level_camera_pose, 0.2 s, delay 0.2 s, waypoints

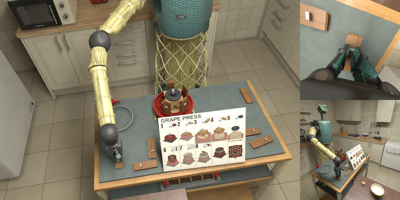R -262 1204 645, 0 100 0, -99 0 -14, 15. Base. Camera 2110, -6 76 65, 100 8 0
R434801411500600500401500486015 B500500500

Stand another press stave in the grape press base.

R435794412503599489403501478008
